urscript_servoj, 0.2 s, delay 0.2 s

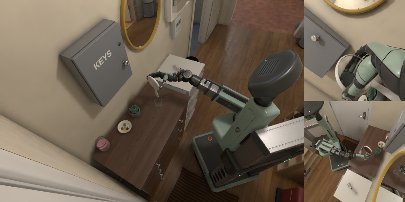R joints -44 104 43 40 76 -37 14, 395 554 299, -45 89 -2, 89 45 10, 96, tips 15 -14 121, 21 107 123, 4 109 124, -13 106 121. Torso joints 551. Camera -317 674 1096, 58 -7 -81, -26 -96 -10
servoj([-0.7598, 1.8136, 0.043, 0.040, 1.3239, -0.6533, 0.2466])
rq_move(0)
set_thumb([0.015, -0.014, 0.121])
set_index([0.021, 0.107, 0.123])
set_middle([0.004, 0.109, 0.124])
set_ring([-0.013, 0.106, 0.121])
set_torso([0.551])

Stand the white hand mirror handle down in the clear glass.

servoj([-0.7769, 1.6829, 0.037, 0.034, 1.4990, -0.6016, 0.0483])
rq_move(8)
set_thumb([0.015, 0.003, 0.124])
set_index([0.019, 0.094, 0.126])
set_middle([0.005, 0.100, 0.126])
set_ring([-0.011, 0.099, 0.123])
